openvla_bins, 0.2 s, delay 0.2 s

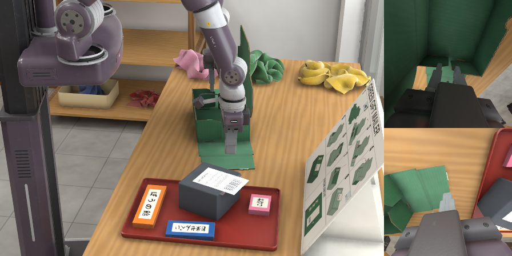R 103 56 1719, -1 89 46, 5 46 -88, 0. L 85 -133 2055, 2 89 45, -100 4 -4, 30. Base. Camera 896, 0 -89 -45

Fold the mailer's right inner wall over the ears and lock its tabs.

129 136 131 128 128 128 0 128 128 128 128 128 128 87 128 128 128
